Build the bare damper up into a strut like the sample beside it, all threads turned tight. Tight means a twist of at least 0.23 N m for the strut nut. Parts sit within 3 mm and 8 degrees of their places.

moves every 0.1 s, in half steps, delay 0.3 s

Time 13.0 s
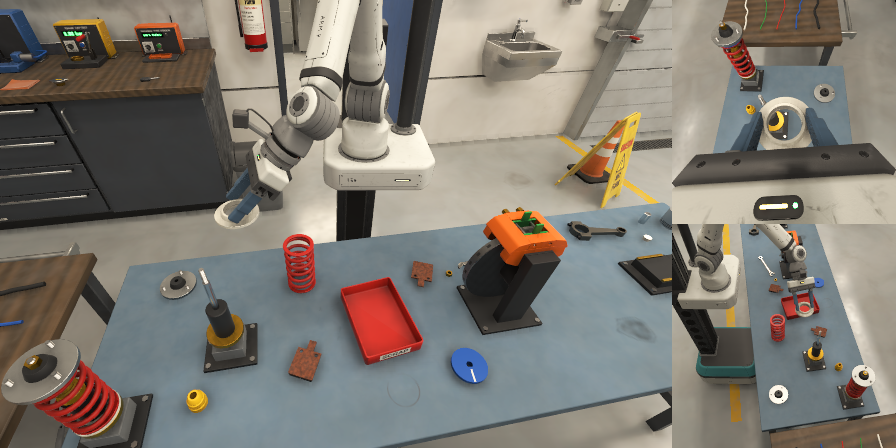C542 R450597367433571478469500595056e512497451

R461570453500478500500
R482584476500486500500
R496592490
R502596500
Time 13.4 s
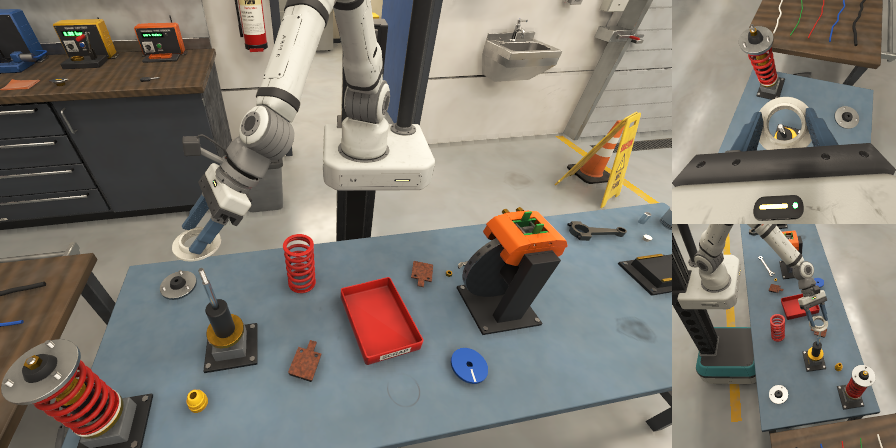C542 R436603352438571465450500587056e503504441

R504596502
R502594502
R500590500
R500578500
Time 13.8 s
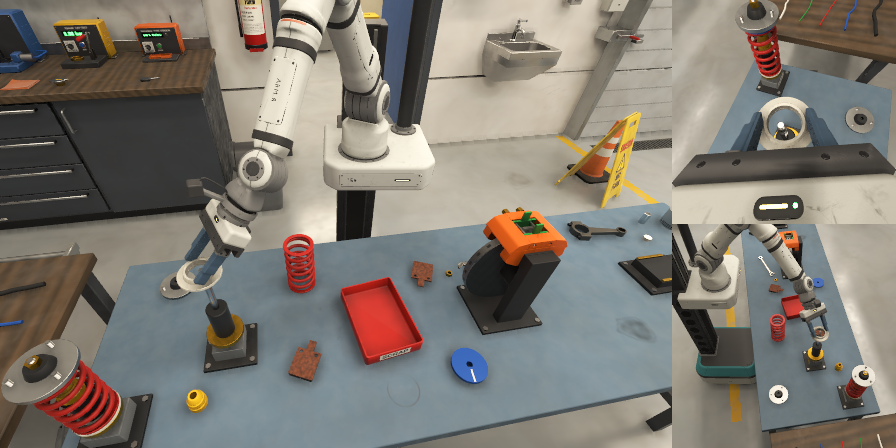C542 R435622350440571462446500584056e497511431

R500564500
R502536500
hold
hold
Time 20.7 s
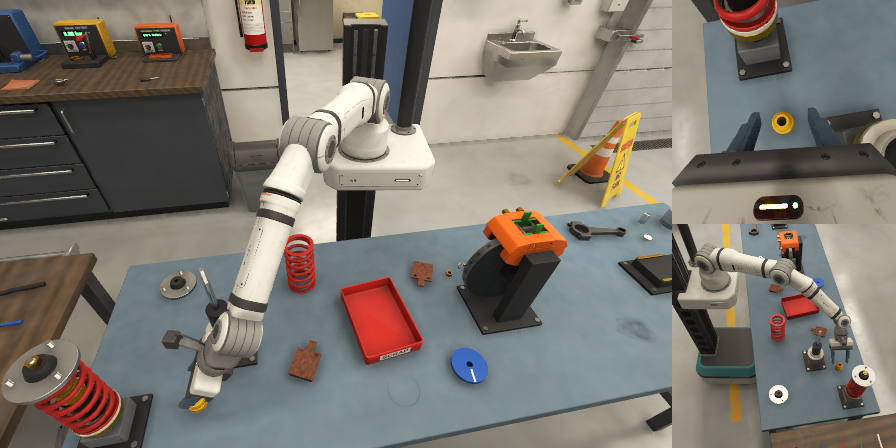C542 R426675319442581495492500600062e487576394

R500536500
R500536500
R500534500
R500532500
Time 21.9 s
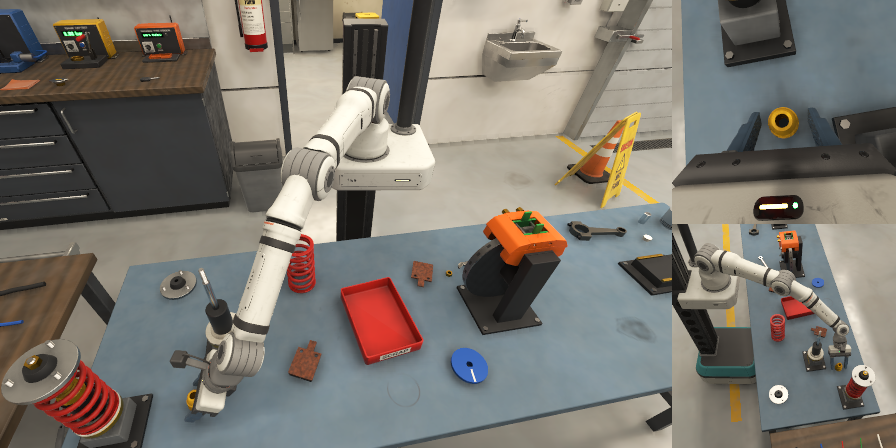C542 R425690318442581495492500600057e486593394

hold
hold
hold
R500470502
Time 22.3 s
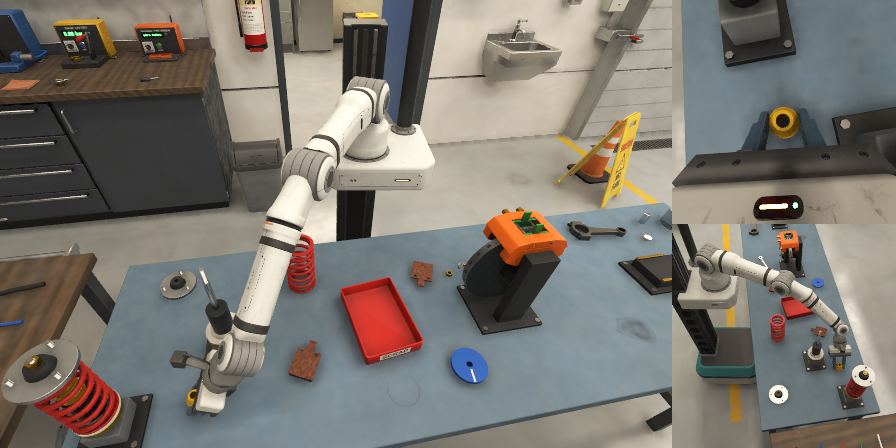C542 R425690318442581495492500600038e486593394

R500440500
R500404500
R502392502
R502380502500496500500
R502382504500492498500
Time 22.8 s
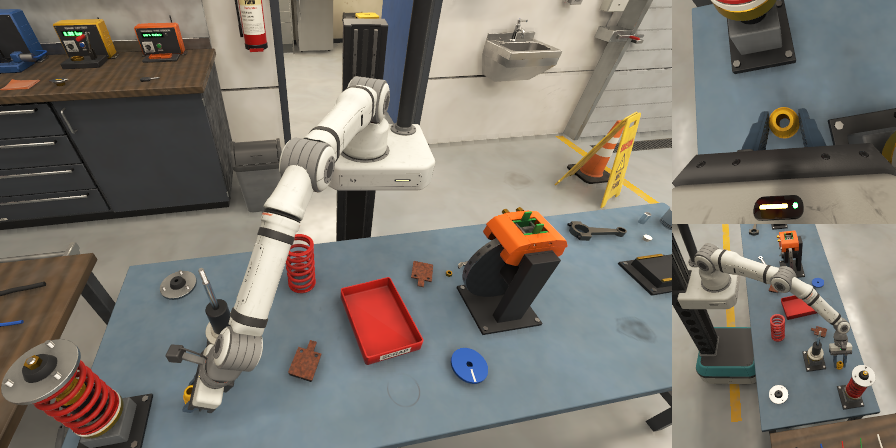C542 R425683318442581495492500600038e486587394

R502380506500488498500
R504382508502486500500
R506382512502484500500
R508382518500482500500
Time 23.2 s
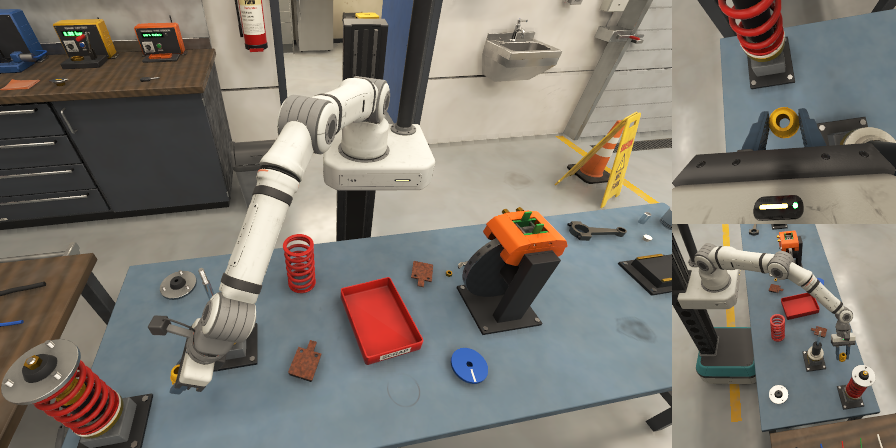C542 R425659318443582493488501599038e487567396

R508382524500480500500
R509386532500478500500
R513390540500478500500
R517396550500478500500
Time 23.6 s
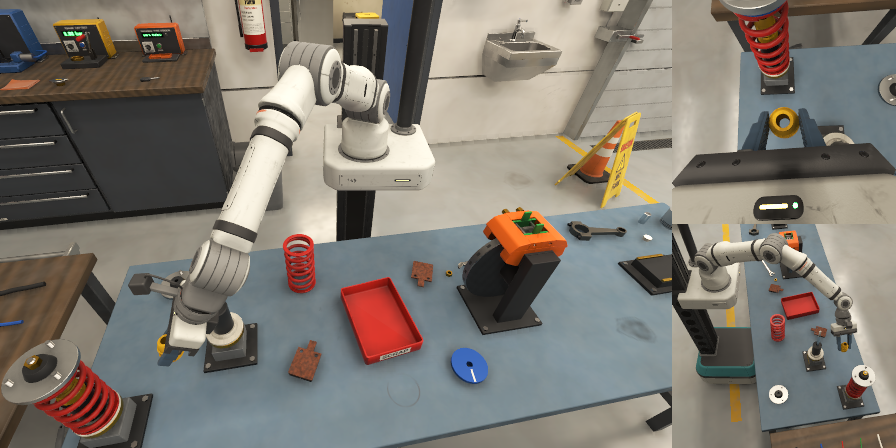C542 R426636321444581486476500597038e489546404

R523410564500478500500
R525430576500480500500
R527466584502486500500
R529500584
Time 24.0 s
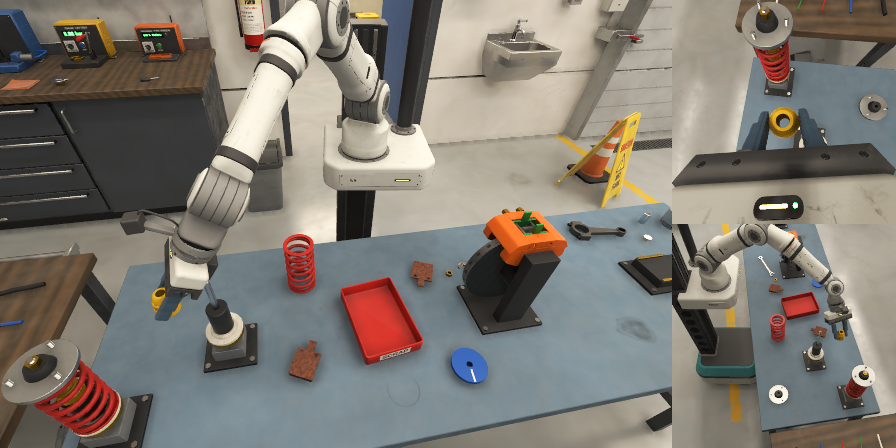C542 R429614330446581477461500592038e492526417

R523530566
R515540542
R508530520500502498500
hold
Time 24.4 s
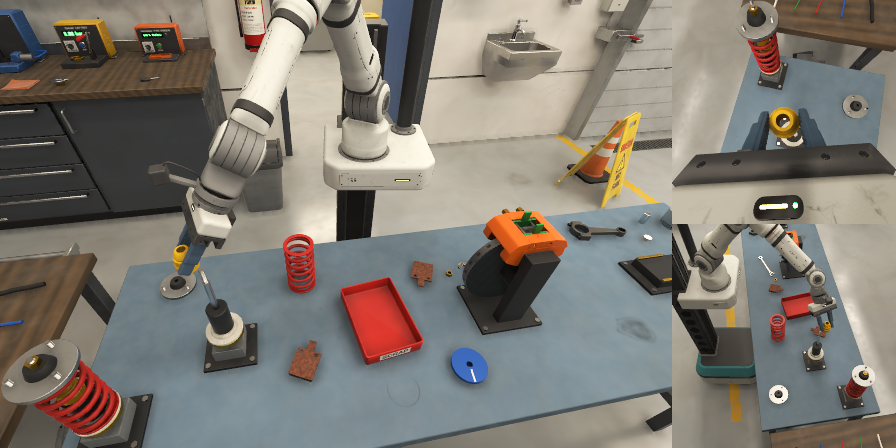C542 R435609346448581473454500589038e497511432

R500500502
hold
hold
R498514498
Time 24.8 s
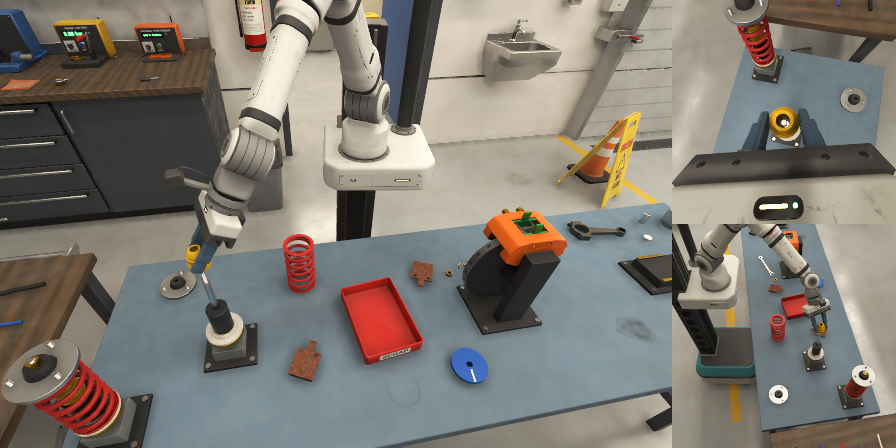C542 R436613350449582473454500589038e497510433

R498530496
R498542496
R500542498
R500538500
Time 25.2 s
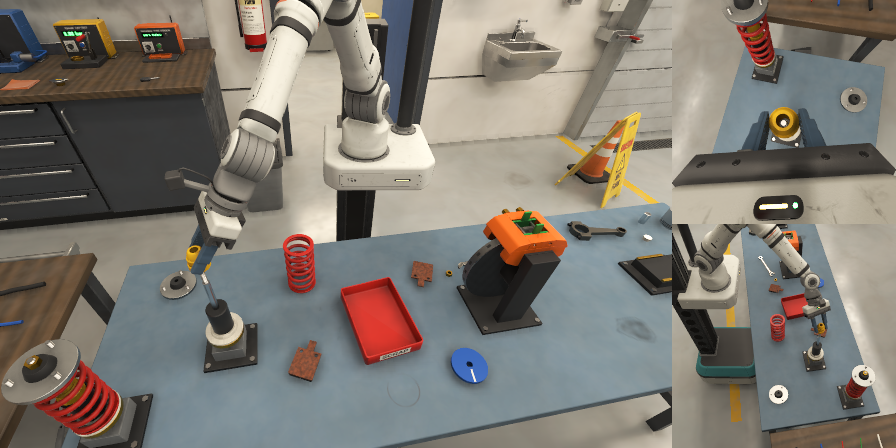C542 R436615350449582473454500589038e497510433

R500532500
R500526500
R500520500
hold
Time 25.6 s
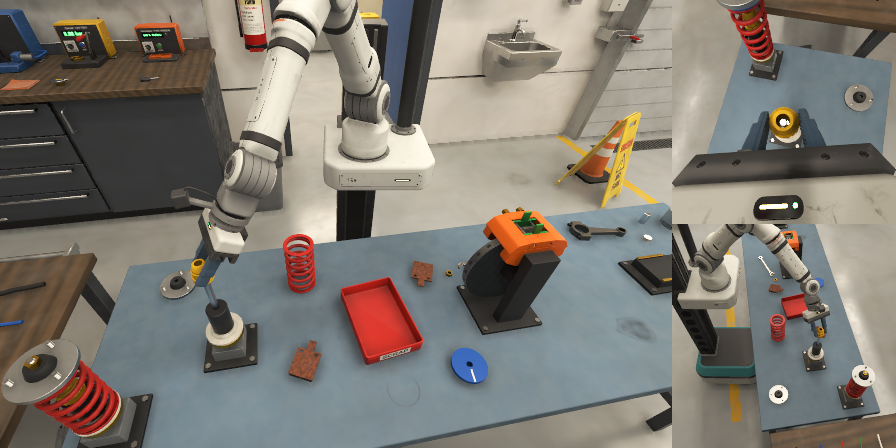C542 R436623350449582473454500589038e495514429

hold
hold
hold
hold
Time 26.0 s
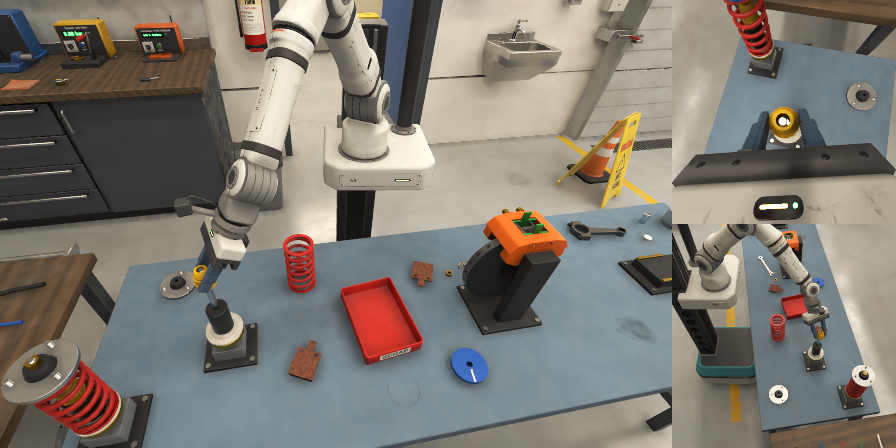C542 R436627349449582473454500589038e494516427

R500522502
R500544502
R500562500
R500562500
R500564500
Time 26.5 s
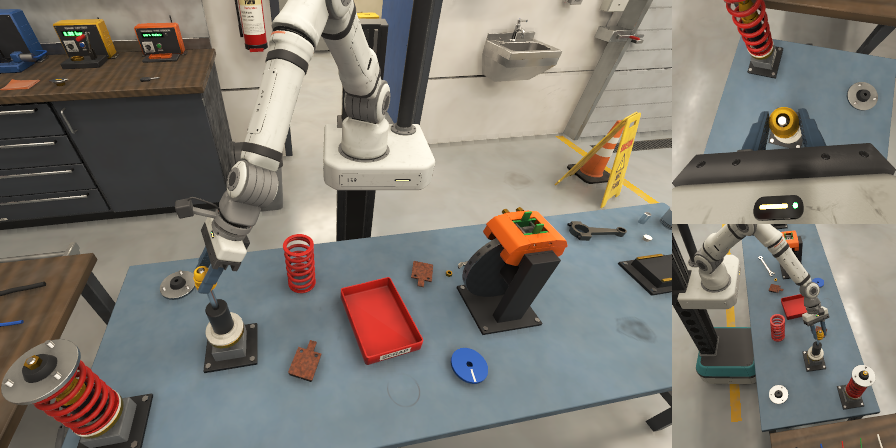C542 R436629350449582473454500589038e494516426

R500560502
R500546502
R500530502
R500516500
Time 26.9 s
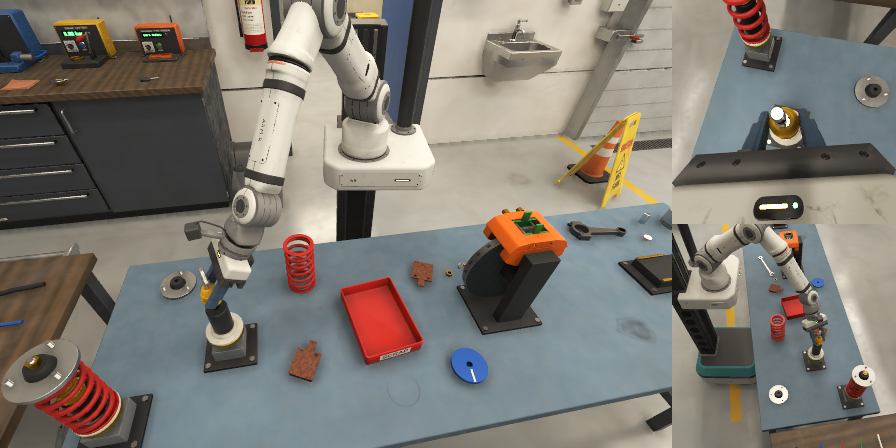C542 R436642349449582473454500589038e491522420

hold
hold
R500500500
hold
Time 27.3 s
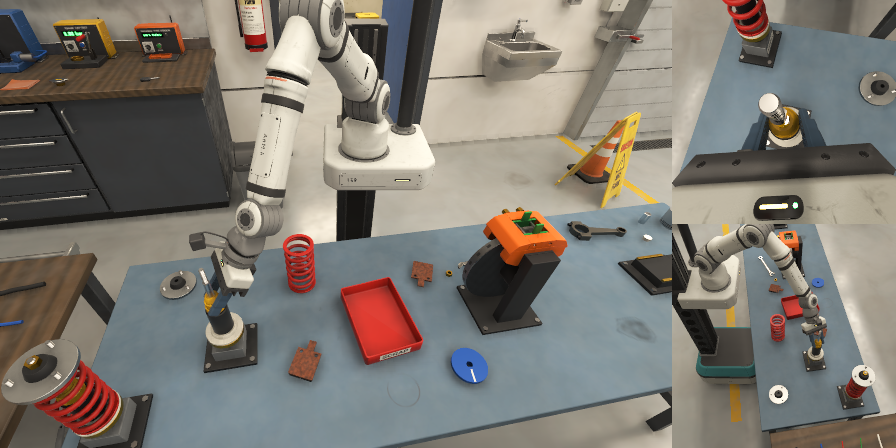C542 R436647350449581473454500589038e490526417

hold
hold
R500500500500500500520
hold
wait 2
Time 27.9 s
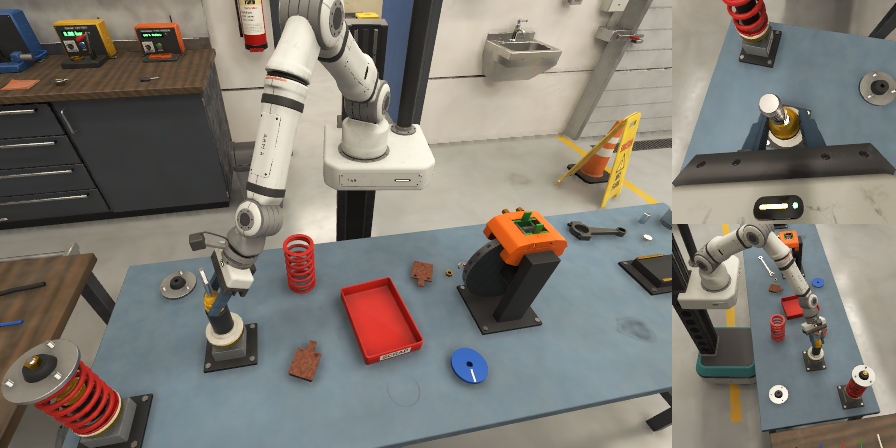C542 R436647350449582473454500589038e490526417

hold
hold
hold
hold
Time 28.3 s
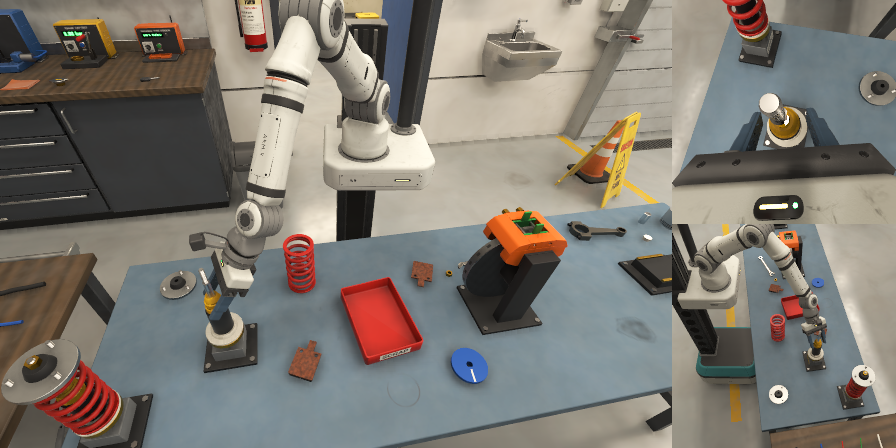C542 R436647350449582473454500589058e490526417

R512482508500498500500
R526464520
R545446541500502500500
R559444555502506500540
R569450565502508500540
R573458573502510498540
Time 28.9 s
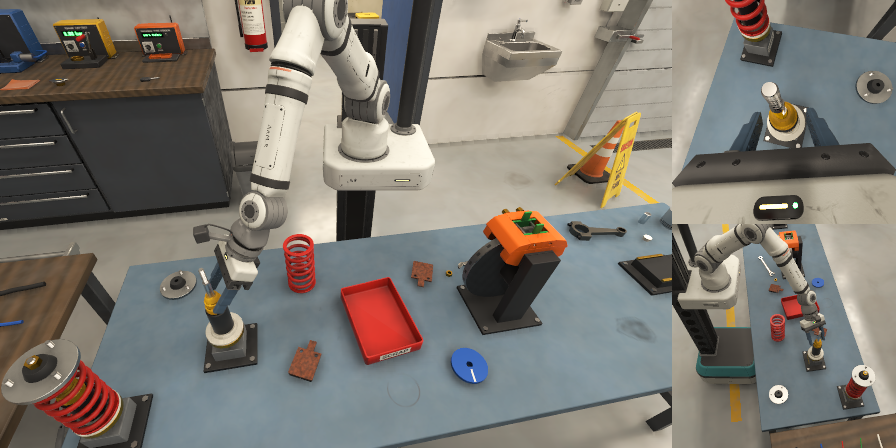C542 R439642352449581473454500589058e492523420

R573468581500514498540
R571476583500516496532
R571486587502518496500
R569496589502522496500
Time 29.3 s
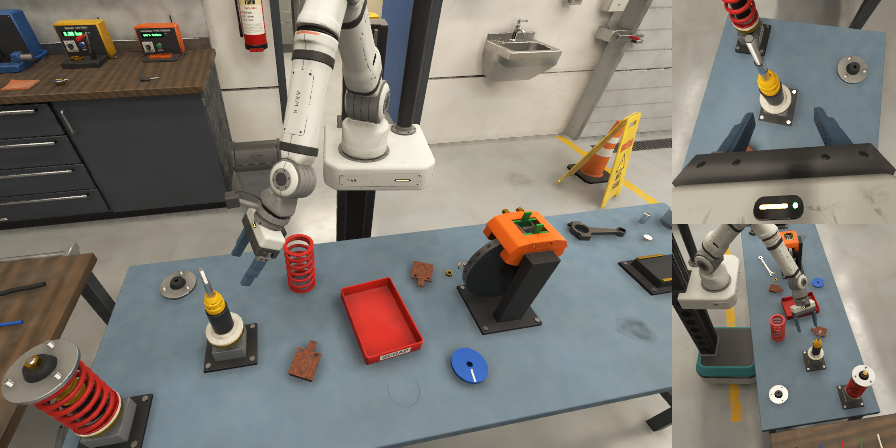C542 R452633366448582476459500591082e501511430

R565512591502526498500
R561526591502530496500
R549546585502532496500
R535562575502532496500
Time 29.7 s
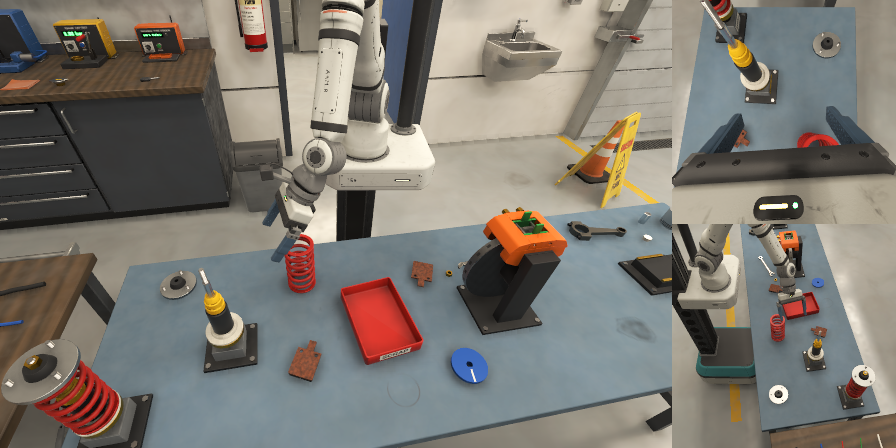C542 R466630383447583484471501596110e509503439

R519566552502526496500
R508554530502518498500
R500532514500510498500
hold
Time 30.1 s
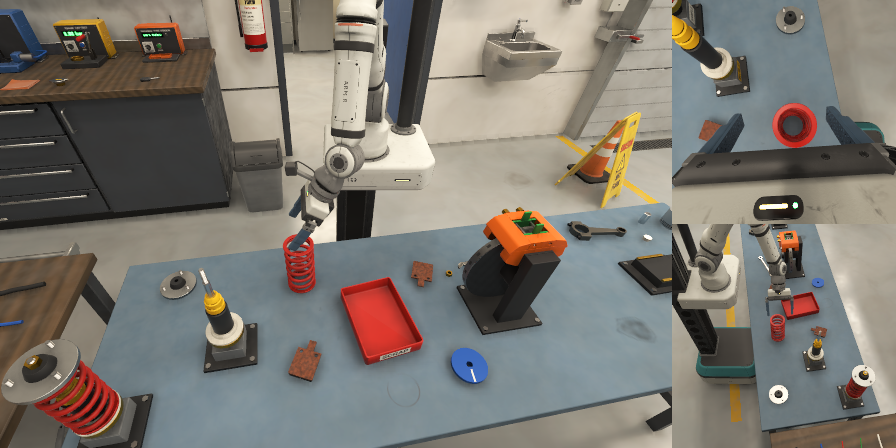C542 R475640400446584496492500600110e513504438

R500500500500500500500
hold
hold
R492516500
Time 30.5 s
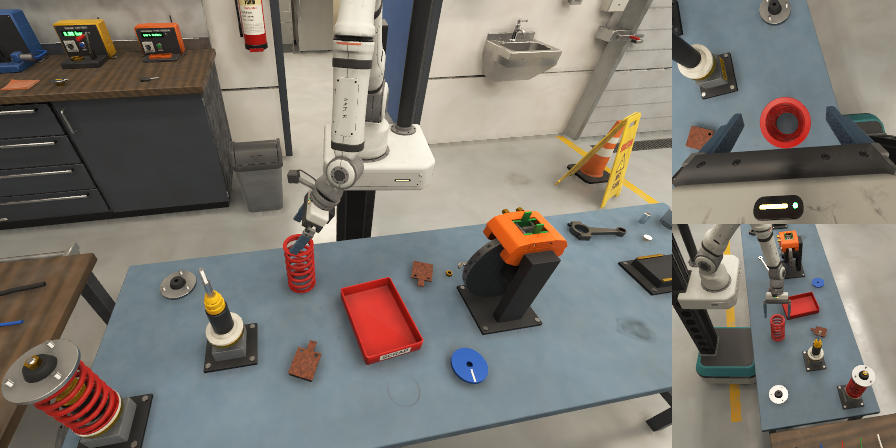C542 R475645402447585499499500600110e512508431

R486530502
R486538502
R490536500
R496534500
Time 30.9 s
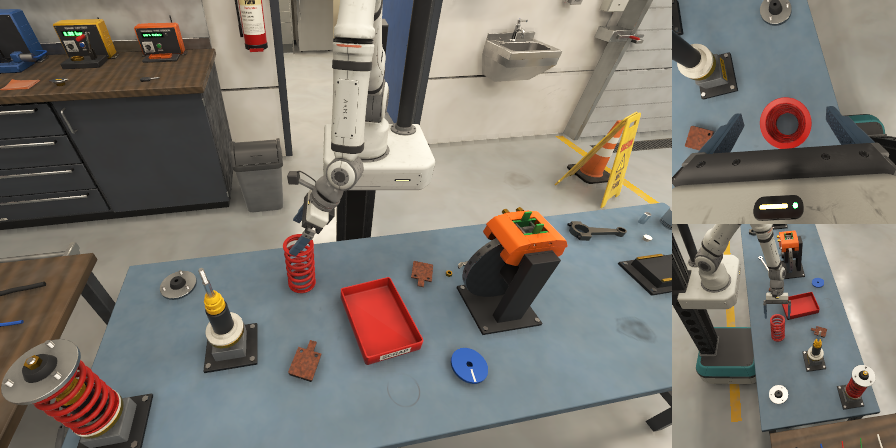C542 R475647402446584499498500600110e511508430

R498532500
R500530500
R500528502
R502518502
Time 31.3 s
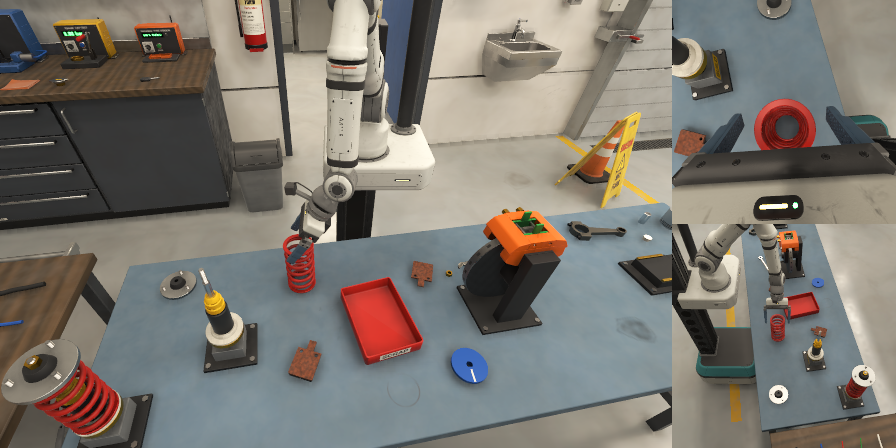C542 R473654402447584499498500600110e508514424

hold
R500500500
R500500500500500500460
R500500500500500500460
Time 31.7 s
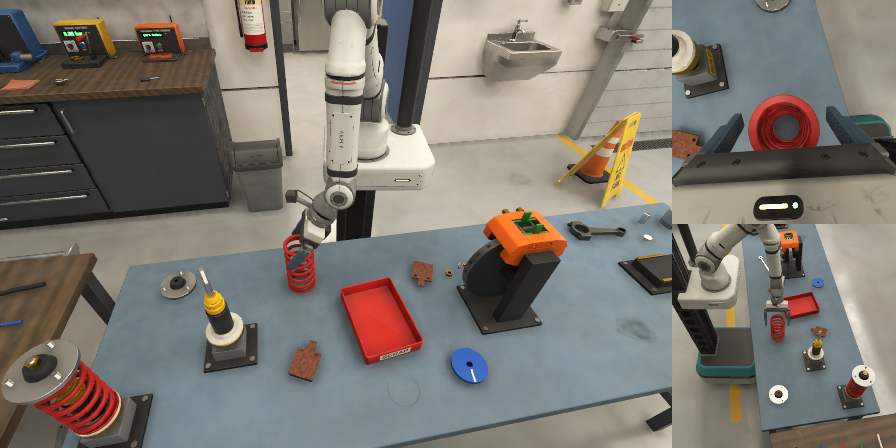C542 R473659402447584499498500600110e507518419

R500500500500500500460
R500498500500500500460
R500498500500500500467
R500500500
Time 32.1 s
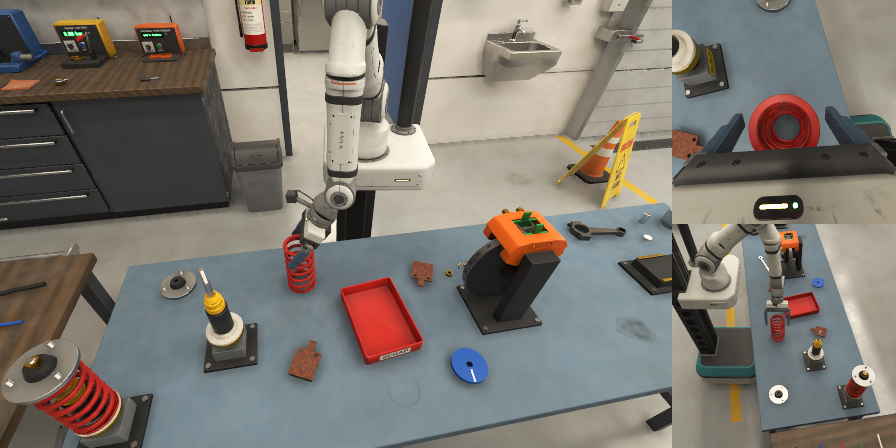C542 R473659402446584499498500600103e507518419

hold
hold
hold
hold
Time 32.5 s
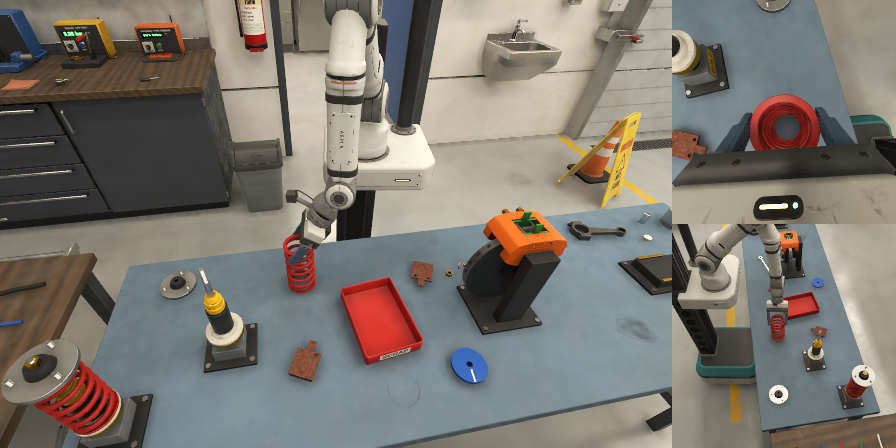C542 R473659402446584499498500600081e507518419

R498472500
R496440496
R490404488
R488382482
R482374472498502500500
R479376466
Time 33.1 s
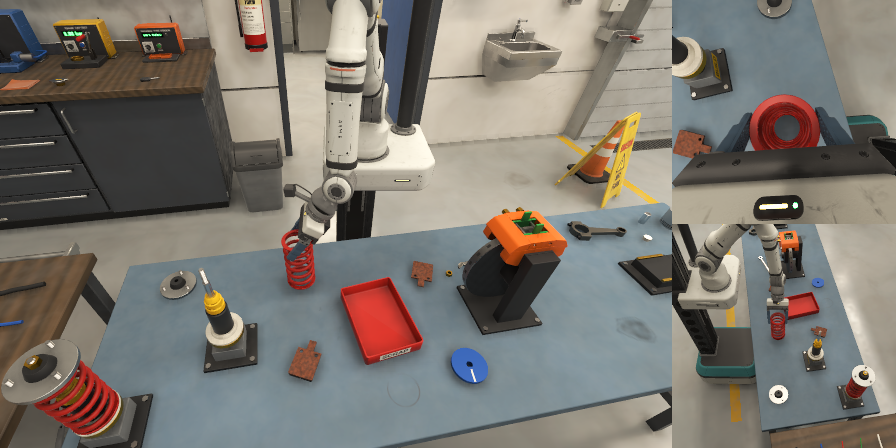C542 R472652402447585500498499600081e508514423

R475380464498500502500
R473382462498496502500
R471384460498492502500
R471384458498490500500
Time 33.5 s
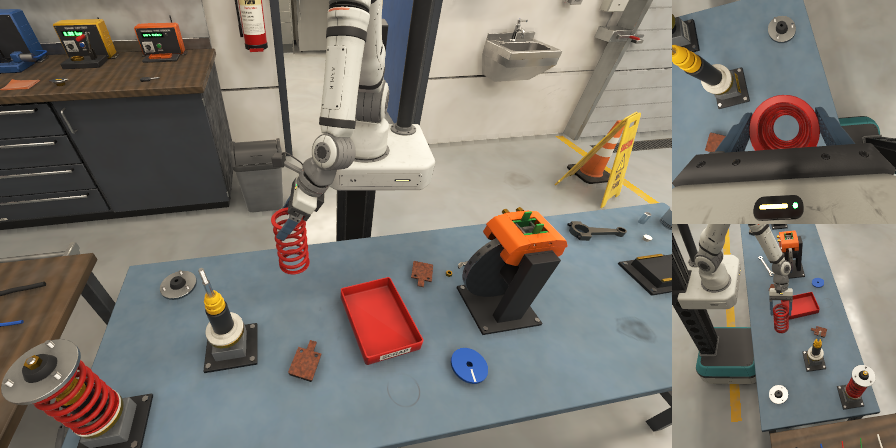C542 R469629396447585500499499600081e512501442

R469386456498488500500
R467388453498488502500
R465392449498486502500
R461394445500484502500
